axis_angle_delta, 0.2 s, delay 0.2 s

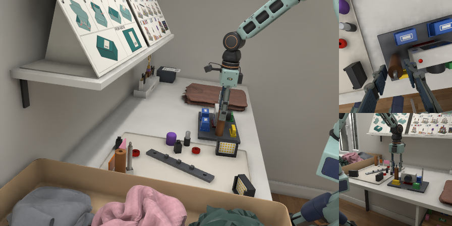R 479 -7 114, 0 -1 -100, 49 -87 1, 43. Base. Camera 81 995 530, 50 -78 -38, -82 -57 9

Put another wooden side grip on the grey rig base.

position: 0.2 0.7 5.0; rotation: 0.28 -0.27 -0.92 0.8
base: 0.0 0.0 0.0
